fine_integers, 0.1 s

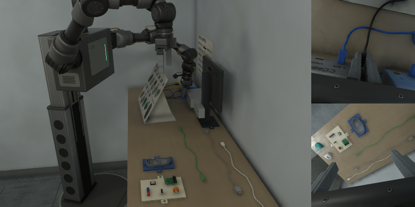R 567 -281 454, 0 0 -100, 0 100 0, 110. L 486 476 53, -19 -7 -98, -35 94 0, 9. Base. Camera 865 -1415 755, -27 89 -37, 96 28 -4
56668,-28130,45439,-5,-31405,5,11000,48567,47562,5325,5303,-28919,490,936,0,0,0

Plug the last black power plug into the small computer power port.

56671,-28109,45441,-5,-31416,8,11000,48597,47564,5306,5297,-28909,510,2436,-9,0,3
